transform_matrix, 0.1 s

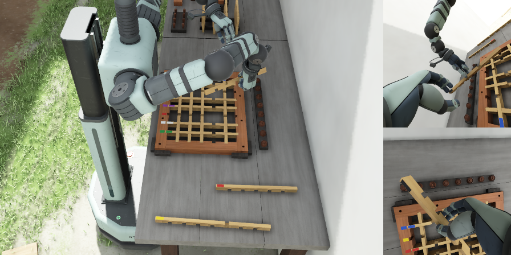R 448 96 134, -42 67 -61, 32 -52 -79, 15, tips 13 25 104, 20 53 105, 5 53 105, -8 36 47. L 385 227 216, 27 -30 -91, -60 69 -41, 26, tips 12 -20 105, 20 -59 106, 5 -58 106, -8 -34 55. Base. Camera 292 -1046 1160, -2 65 -76, 100 4 1
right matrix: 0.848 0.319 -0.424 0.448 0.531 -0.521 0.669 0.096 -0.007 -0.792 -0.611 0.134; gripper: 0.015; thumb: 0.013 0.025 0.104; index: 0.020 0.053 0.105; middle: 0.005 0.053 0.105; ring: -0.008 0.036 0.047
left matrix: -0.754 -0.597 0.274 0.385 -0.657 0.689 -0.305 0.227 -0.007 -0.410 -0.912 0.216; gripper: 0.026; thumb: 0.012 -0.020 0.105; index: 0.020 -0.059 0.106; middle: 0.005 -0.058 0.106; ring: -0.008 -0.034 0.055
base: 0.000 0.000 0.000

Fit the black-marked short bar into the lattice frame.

right matrix: 0.859 0.297 -0.416 0.448 0.512 -0.507 0.694 0.100 -0.005 -0.809 -0.588 0.136; gripper: 0.000; thumb: 0.015 0.043 0.098; index: 0.019 0.044 0.103; middle: 0.005 0.045 0.102
left matrix: -0.797 -0.529 0.290 0.378 -0.603 0.706 -0.371 0.201 -0.009 -0.471 -0.882 0.226; index: 0.020 -0.058 0.106; middle: 0.005 -0.059 0.106
